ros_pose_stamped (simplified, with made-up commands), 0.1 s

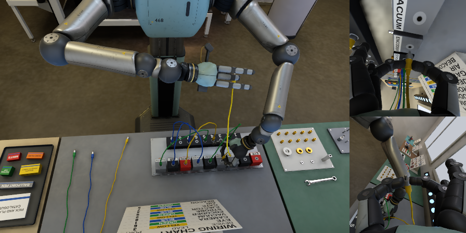R 479 189 537, 0 99 -16, 77 11 63, 6, tips 0 -14 128, 23 78 145, 0 9 130, -23 77 145. L 584 226 90, 3 -49 -87, 99 11 -3, 7, tips 0 15 128, 23 -78 145, 0 -10 131, -23 -77 145. Base. Camera 972 -95 1049, -56 10 -83, 9 99 5
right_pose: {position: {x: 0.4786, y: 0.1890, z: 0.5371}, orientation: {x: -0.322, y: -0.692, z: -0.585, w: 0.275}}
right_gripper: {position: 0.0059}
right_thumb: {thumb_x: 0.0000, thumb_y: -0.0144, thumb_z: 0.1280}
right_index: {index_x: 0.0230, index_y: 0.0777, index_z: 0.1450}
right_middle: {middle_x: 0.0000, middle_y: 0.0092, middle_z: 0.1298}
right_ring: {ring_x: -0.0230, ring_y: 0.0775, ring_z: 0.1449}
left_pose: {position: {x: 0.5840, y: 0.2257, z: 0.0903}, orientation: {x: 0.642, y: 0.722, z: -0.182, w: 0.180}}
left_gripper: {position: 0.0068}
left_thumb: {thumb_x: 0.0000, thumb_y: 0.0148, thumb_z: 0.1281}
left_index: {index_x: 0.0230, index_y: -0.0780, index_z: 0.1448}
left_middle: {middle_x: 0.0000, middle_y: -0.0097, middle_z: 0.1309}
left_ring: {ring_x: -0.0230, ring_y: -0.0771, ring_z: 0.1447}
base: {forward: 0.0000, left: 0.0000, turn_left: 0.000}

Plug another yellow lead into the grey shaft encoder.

right_pose: {position: {x: 0.4786, y: 0.1887, z: 0.5371}, orientation: {x: -0.322, y: -0.692, z: -0.585, w: 0.275}}
right_gripper: {position: 0.0000}
right_thumb: {thumb_x: 0.0000, thumb_y: -0.0002, thumb_z: 0.1197}
right_index: {index_x: 0.0230, index_y: 0.0784, index_z: 0.1451}
right_middle: {middle_x: 0.0000, middle_y: -0.0160, middle_z: 0.1094}
right_ring: {ring_x: -0.0230, ring_y: 0.0772, ring_z: 0.1450}
left_pose: {position: {x: 0.5837, y: 0.2248, z: 0.0821}, orientation: {x: 0.640, y: 0.725, z: -0.184, w: 0.178}}
left_gripper: {position: 0.0000}
left_thumb: {thumb_x: 0.0000, thumb_y: -0.0002, thumb_z: 0.1191}
left_index: {index_x: 0.0230, index_y: -0.0782, index_z: 0.1447}
left_middle: {middle_x: 0.0000, middle_y: 0.0173, middle_z: 0.1079}
left_ring: {ring_x: -0.0230, ring_y: -0.0772, ring_z: 0.1446}
base: {forward: 0.0000, left: -0.0001, turn_left: 0.000}
